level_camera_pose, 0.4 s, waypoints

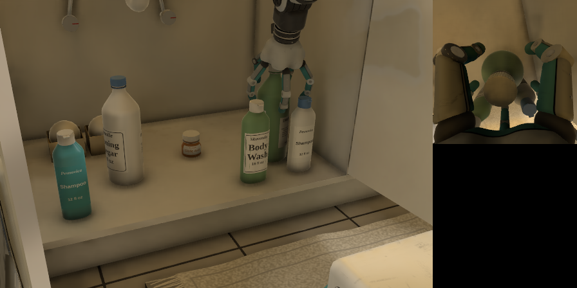R 152 349 1059, -4 94 32, 67 27 -70, 115, tips 0 -65 147, 63 -20 147, 38 53 147, -38 53 147, -62 -20 147. Camera 657, 0 42 91, 100 -1 0
R538587515496594532567527430115t500500500i500500500m500500500r500500500l500500500

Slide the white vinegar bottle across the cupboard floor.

R537568502487580558571548448115t500500499l499499500
